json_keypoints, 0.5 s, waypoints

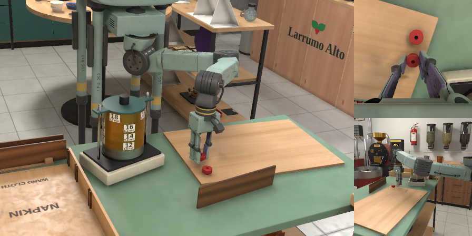R 776 -9 51, 0 0 -100, 14 -99 0, 30. Base. Camera 1925 -721 805, -80 43 -42, 44 90 8
{"arm": {"points": [775.8, -8.9, 171.4, 772.4, 15.9, 51.4, 779.2, -33.4, 51.4]}, "base": [0.0, 0.0, 0.000]}

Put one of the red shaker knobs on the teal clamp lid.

{"arm": {"points": [734.0, -45.0, 274.6, 726.9, -37.8, 154.6, 740.8, -52.1, 154.6]}, "base": [-0.1, 0.1, 0.000]}
